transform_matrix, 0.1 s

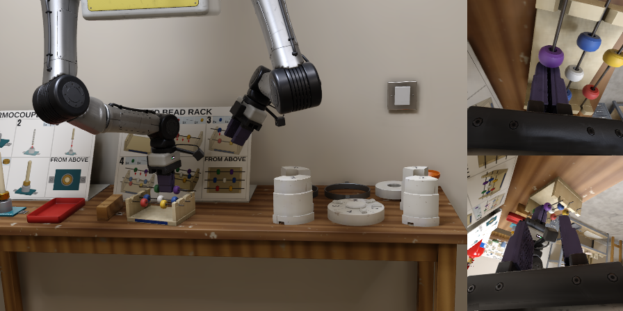R 181 -154 1070, -5 52 -85, -77 -56 -31, 34. L 134 37 936, -1 -1 -100, -97 23 0, 2. Base. Camera -1476 -435 1379, 96 17 -21, 16 -99 -4
right matrix: 0.640 -0.767 -0.045 0.181 -0.639 -0.565 0.522 -0.154 -0.426 -0.305 -0.852 1.070; gripper: 0.034
left matrix: -0.226 -0.974 -0.008 0.134 -0.974 0.226 -0.015 0.037 0.016 0.005 -1.000 0.936; gripper: 0.002
base: 0.000 0.000 0.000

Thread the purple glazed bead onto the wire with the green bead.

left matrix: -0.226 -0.974 -0.007 0.134 -0.974 0.226 -0.016 0.037 0.017 0.003 -1.000 0.923; gripper: 0.000
